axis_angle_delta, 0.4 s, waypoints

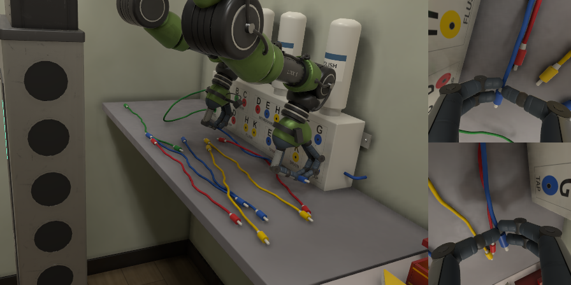R 424 -118 43, 21 -20 -96, 95 -21 25, 2, tips 0 -8 128, 12 6 131, -12 16 131. L 431 309 31, 14 18 -97, -91 -36 -20, 2, tips 0 11 128, 12 -4 131, -12 -12 131. Base. Camera -191 -803 436, 46 82 -34, 89 -46 9

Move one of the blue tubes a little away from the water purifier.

right position: -3.2 1.3 4.6; rotation: -0.73 -0.67 -0.09 9.5; gripper: 0.0; thumb: 0.0 0.7 -0.4; index: 0.0 -0.7 -0.4; middle: 0.0 -0.7 -0.3
left position: -0.7 0.8 0.3; rotation: -0.29 0.16 -0.94 6.1; gripper: 0.1; thumb: 0.0 -0.4 -0.2; index: 0.0 0.6 -0.4; middle: 0.0 0.6 -0.3
base: 0.0 0.0 0.0
